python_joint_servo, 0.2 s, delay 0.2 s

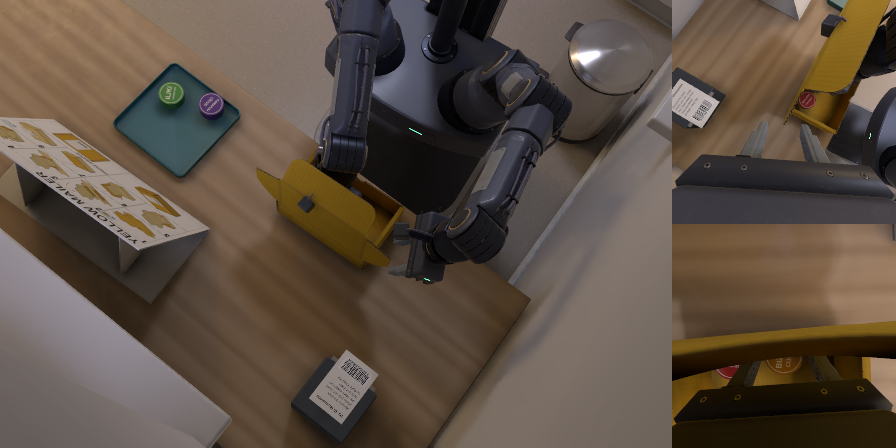R joints -50 45 -30 76 -5 59 32, 542 14 31, 26 -2 -97, -6 -100 0, 66. L joints -7 36 -7 39 8 98 -67, 586 198 209, 13 -41 -90, -94 -34 2, 46. Torso joints 288. Base. Camera 1006 247 1513, -30 -13 -95, -53 85 5
right.servo_j([-0.876, 0.792, -0.523, 1.332, -0.093, 1.023, 0.563])
right.gripper.move(0.066)
left.servo_j([-0.130, 0.620, -0.126, 0.672, 0.144, 1.716, -1.176])
left.gripper.move(0.046)
torso.move(0.288)
base.move(0.000, 0.000, 0.000)

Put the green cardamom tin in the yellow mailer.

right.servo_j([-0.875, 0.789, -0.524, 1.335, -0.094, 1.022, 0.560])
left.servo_j([-0.130, 0.621, -0.126, 0.671, 0.144, 1.717, -1.176])
